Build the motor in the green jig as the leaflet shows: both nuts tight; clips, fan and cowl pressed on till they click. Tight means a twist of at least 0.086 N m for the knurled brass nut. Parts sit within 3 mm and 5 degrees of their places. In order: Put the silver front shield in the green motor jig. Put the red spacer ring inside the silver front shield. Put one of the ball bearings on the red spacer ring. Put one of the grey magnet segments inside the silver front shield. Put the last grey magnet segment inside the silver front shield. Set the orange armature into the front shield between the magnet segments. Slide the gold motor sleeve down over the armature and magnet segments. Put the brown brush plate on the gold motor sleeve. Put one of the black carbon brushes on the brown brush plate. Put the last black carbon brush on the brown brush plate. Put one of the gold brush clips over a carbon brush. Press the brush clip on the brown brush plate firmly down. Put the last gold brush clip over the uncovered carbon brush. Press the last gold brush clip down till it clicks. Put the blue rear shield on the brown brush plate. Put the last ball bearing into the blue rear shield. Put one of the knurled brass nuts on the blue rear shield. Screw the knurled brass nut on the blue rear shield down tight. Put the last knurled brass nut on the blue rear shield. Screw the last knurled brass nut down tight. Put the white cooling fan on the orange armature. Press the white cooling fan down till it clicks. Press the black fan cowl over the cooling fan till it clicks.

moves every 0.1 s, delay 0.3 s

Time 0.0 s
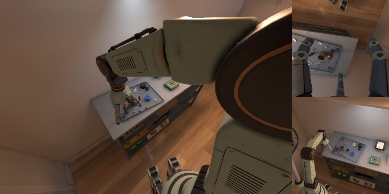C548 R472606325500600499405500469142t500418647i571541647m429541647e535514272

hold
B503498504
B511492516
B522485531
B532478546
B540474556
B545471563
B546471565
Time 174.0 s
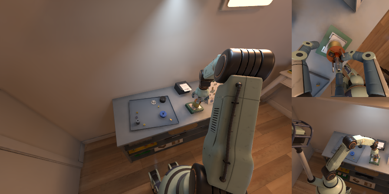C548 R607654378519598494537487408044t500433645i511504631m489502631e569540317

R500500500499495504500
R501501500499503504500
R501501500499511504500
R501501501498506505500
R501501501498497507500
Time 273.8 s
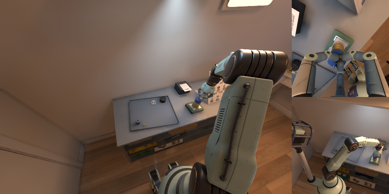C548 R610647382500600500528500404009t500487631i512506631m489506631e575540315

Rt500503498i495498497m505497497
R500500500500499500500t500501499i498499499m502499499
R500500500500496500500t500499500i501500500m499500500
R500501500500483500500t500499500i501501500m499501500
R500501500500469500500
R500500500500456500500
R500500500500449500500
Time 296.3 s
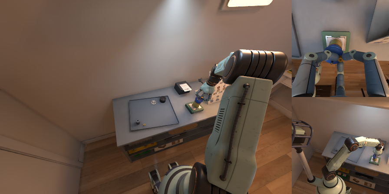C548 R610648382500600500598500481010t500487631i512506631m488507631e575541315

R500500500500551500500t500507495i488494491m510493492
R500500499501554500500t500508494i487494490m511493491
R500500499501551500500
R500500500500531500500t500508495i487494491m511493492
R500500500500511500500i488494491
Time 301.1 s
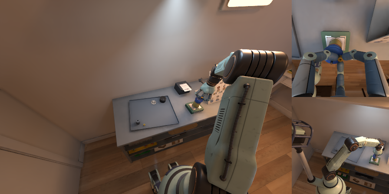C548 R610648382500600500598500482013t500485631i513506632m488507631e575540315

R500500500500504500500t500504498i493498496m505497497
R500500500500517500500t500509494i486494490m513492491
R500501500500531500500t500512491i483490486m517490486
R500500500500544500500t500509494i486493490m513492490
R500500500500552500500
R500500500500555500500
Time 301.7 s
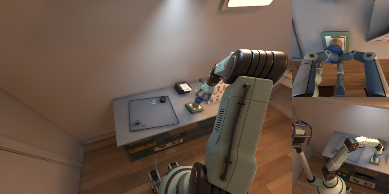C548 R610647382500600500596500471010t500488631i512506631m489507631e575540315

R500501499501550500500t500508494i487493491m511493491
R500501499501530500500i488494491m511494492
R500501500500511500500t500507495i489494492m510494493
hold
Ri490495493m509495493
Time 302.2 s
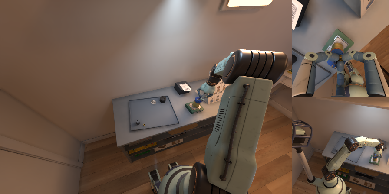C548 R610647382500600500536500407009t500488631i512506631m489506631e575540315

Rt500505496i492496495m507496495
R500501500500498500500t500502499i497498499m503499499
R500501500500495500500t500499500i501500500m499500500
R500501500500483500500t500498500i501501500m499501500
R500501500500469500500
R500500500500456500500
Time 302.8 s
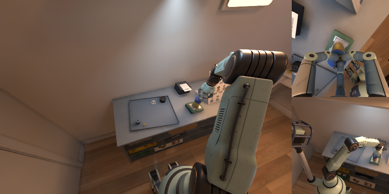C548 R610647382500600500527500404010t500487631i512505631m489506631e575540315

R500500500499448500500
R500500500499446500500
R500500500500449500500
R500500500500468500500
R500500500500489500500
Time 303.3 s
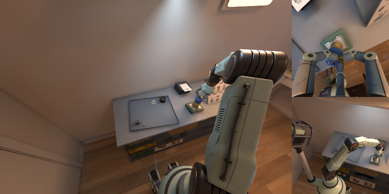C548 R610648382500600500578500438013t500485631i513507631m488507631e575541315

hold
Rt500501500i500499500
Rt500503501i501501501m498501501
R500500500500501500500t500504498i494497496m506496497
R500500500500505500500t500509494i486493490m513492491
R500500500500517500500t500512491i482490486m517490486
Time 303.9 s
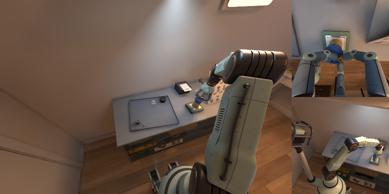C548 R610648382500600500598500482013t500485631i513507632m488507631e575541315

R500500500500531500500t500508494i488494491m512493491
R500500500500543500500t500507496i490495493m510494493
R500500500501552500500m509494493
R500500500501554500500t500507495i489494492m510494492
R500500500500550500500t500508494m511493491
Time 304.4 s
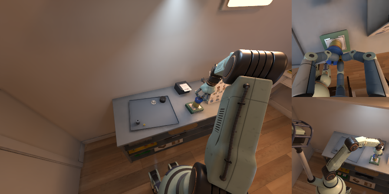C548 R610648382500600500587500451009t500487631i511506631m489507631e575541315

R500500500500531500500i488494491
R500500500500511500500t500508495i489494492
Rt500506496i491495494m509494493
Rt500504497i493496496m507495495
Rt500503498i495497497m505497497
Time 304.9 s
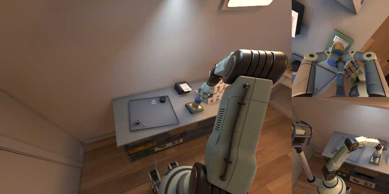C548 R610648382500600500527500404009t500487631i511506631m489507631e575541315

R500500500500499500500t500501499i498499499m502499499
R500500500500496500500t500499500i501501500m499501500
R500500500500483500500t500499500
R500500500500469500500
R500500500500456500500
R500500500500448500500
R500500500500446500500
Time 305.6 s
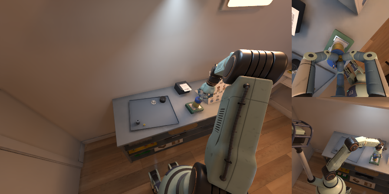C548 R610648382500600500537500407012t500486631i513507631m488507631e575541315

R500500500499450500500
R500500500499469500500
R500501500500489500500i500499499
hold
R500500500500500500500
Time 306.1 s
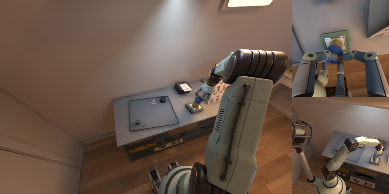C548 R610647382500600500596500472013t500485631i513507631m488507631e575541315

R500500500i499500500
R500500500500501500500t500504498i494498497m506496496
R500500500500504500500t500506497i492496496m508495495
R500500500500517500500t500507496i491495494m509494494
R500500500500531500500t500507496i490495493m510494493
R500500500501544500500t500508495i489494492m511493492
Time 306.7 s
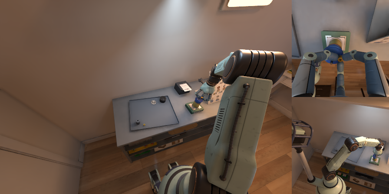C548 R610648382500600500598500481012t500486631i512506630m488507631e575541315

R500500500501552500500t500509495i488494491m512493491
R500501500500554500500t500510494i486493490m513492490
R500501500500550500500m513492489
R500501500500531500500t500509494i487493490m513492490
Rt500508494m512492490
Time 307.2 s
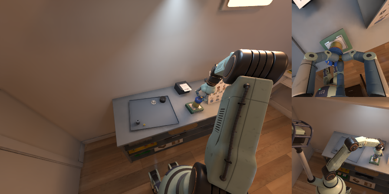C548 R610647382500600500569500427009t500487631i512506630m489507631e575540315

Ri488494491m511493491
R500501500500500500500t500508495
Rt500507495i489495492m511493492
Rt500506496i491496494m508495494
R500501500500498500500t500502499i497498498m503498498
R500501500500495500500t500499500i501500500m499500500
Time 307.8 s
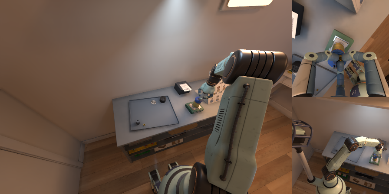C548 R610647382500600500527500404009t500487631i511506631m489507631e575541315

R500501500500483500500i501501500m499501500
R500501500500469500500t500499500
R500500500500456500500
R500500500500448500500
R500500500500445500500i500499500
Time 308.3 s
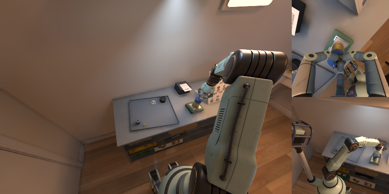C548 R610648382500600500538500407012t500486631i512506631m488507631e575541315

R500500500499450500500
R500500500499469500500
R500500500500489500500
hold
hold
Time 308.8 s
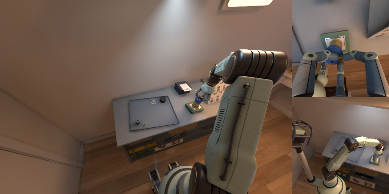C548 R610648382500600500596500473013t500486631i513507631m488508631e575541315

R500501500500501500500t500503501i497499501m498500501
R500500500500504500500t500503499i496498498m504497498
R500500500500517500500t500505497i492496495m508495495
R500500499500532500500t500506496i491496494m509494494
R500500500500544500500t500506495i491496493m509495494
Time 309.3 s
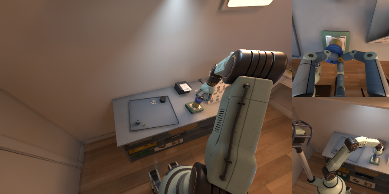C548 R610648382500600500598500482013t500486632i513506631m487508631e575541315

R500500500500551500500t500507495i489495492
R500500500501553500500m510494493
R500500500501550500500t500508495i488494491m511493492
R500500500500531500500t500508494
R500500500500512500500
